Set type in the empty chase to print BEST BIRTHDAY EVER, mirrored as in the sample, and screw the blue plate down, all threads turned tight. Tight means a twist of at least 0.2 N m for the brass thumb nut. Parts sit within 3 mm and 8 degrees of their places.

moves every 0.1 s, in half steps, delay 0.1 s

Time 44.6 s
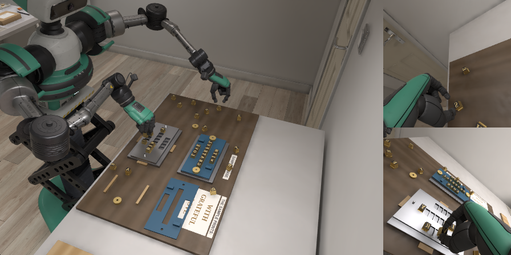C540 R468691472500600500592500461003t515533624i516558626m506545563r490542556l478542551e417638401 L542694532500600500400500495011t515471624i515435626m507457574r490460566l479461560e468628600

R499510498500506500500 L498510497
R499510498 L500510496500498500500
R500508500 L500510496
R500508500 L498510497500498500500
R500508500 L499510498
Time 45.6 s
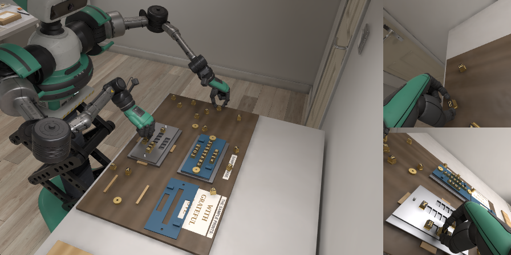C540 R468696471500600500591500458003t515534624i516558626m506545563r490542556l478542551e417641401 L542700531500600500400500493011t515471624i515435626m507457574r490460566l479461560e469630598

R498512501
R498498501 L500496500
Rt503510497m500500499r500501500
hold
hold
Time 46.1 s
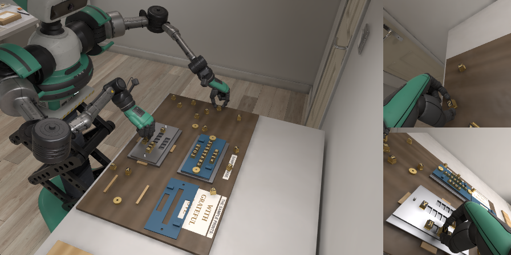C540 R468696471500600500591500458003t516534624i516559626m506545563r490543556l478542551e417641401 L542700531500600500400500493011t515471624i515435626m507457574r490460566l479461560e469630598

hold
hold
R499488498
R499478498
R500482500t500511497
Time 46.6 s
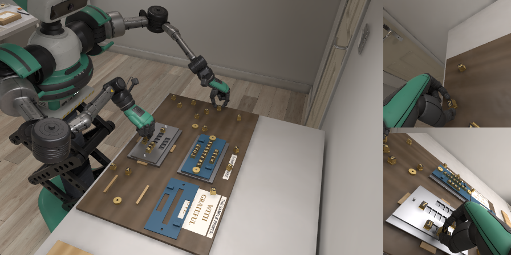C540 R468695471500600500591500458003t516534624i516559626m506545563r490543556l478542551e417641401 L542700531500600500400500493011t515471624i515435626m507457574r490460566l479461560e469630598

hold
hold
hold
R500500500500498496500
R498500501498496492500
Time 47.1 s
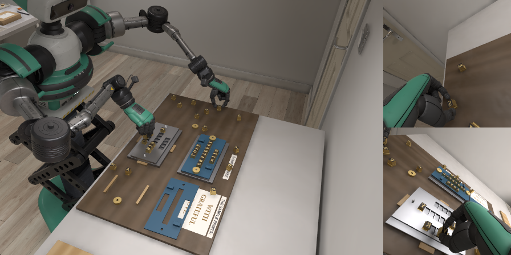C540 R468693471500600500591500458003t516534624i516559626m506545563r490543556l478542551e417640401 L542700531500600500400500493011t515471624i515435626m507457574r490460566l479461560e469630598

R497500499497494488500
R499502498497494488500
R497504499497494490500
R498504501
R500506500
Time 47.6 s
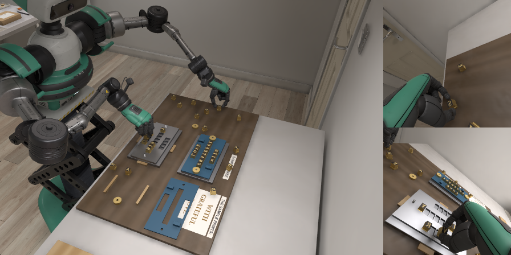C540 R468694471510599497592490463003t516534624i516559626m506545563r490543556l478542551e415641400 L542700531500600500400500493011t515471624i515435626m507457574r490460566l479461560e469630598

R500508500
R500510500
R500510500
R500510500
R500510500
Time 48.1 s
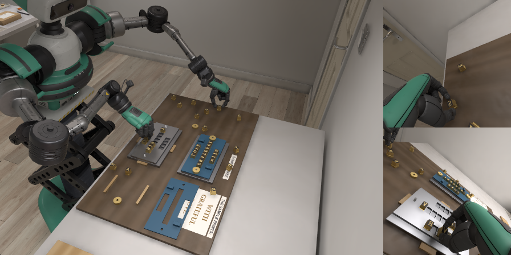C540 R468697471510599497592490463003t516534624i516559626m506545563r490543556l478542551e415642400 L542700531500600500400500493011t515471624i515435626m507457574r490460566l479461560e469630598

R500508500
hold
R500500500502500499500
hold
hold
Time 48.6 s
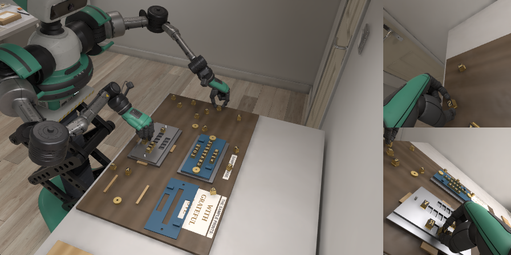C540 R468698471510599498592490463003t516533624i516558626m506545563r490543556l478542551e415643400 L542700531500600500400500493011t515471624i515435626m507457574r490460566l479461560e469630598

L500502500500498500500
L500504500500496500500
L499504498
hold
L498500501
